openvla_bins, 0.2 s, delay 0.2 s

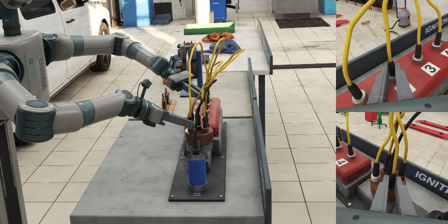R 69 38 1763, 84 26 48, 42 25 -87, 14. L 153 -56 2133, 72 56 -42, -63 26 -73, 14. Base. Camera 766, -6 -95 -30

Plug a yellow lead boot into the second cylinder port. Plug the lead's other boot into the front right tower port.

128 128 128 128 128 128 1 128 128 128 128 128 128 1 128 128 128
